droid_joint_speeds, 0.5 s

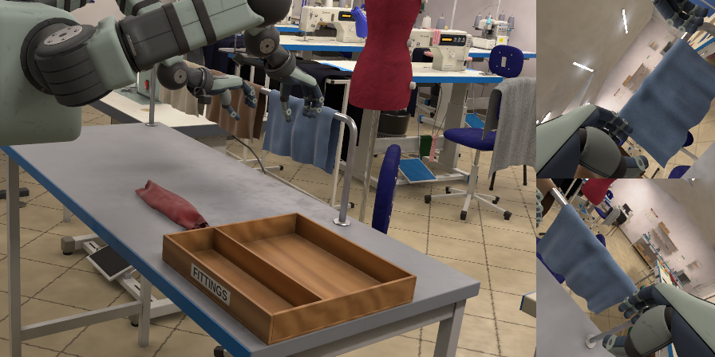R joints 118 26 70 98 63 20 -21, 598 -106 1056, 17 1 -99, 99 2 17, 35, tips 12 15 105, 18 63 105, 4 63 105, -11 63 102. L joints 120 16 48 113 50 59 1, 594 86 1023, 59 -2 -80, -80 2 -59, 34, tips 12 -16 105, 17 -63 105, 3 -63 105, -11 -64 102. Torso joints 749. Base. Camera -320 -1207 1354, 59 75 -30, 80 -59 9

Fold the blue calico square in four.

[0.02, -0.53, -0.08, -1.32, 0.13, -0.94, -0.63, 0.56, 0.000, 0.000, 0.000, 0.000, 0.000, 0.000, 0.000, 0.000, 0.000, 0.000, 0.000, 0.000, 0.09, -0.05, -0.13, -0.08, -0.23, 0.24, -0.10, 0.58, 0.000, 0.000, 0.000, 0.000, 0.000, 0.000, 0.000, 0.000, 0.000, 0.000, 0.000, 0.000, 0.000, 0.000, 0.000, 0.000]
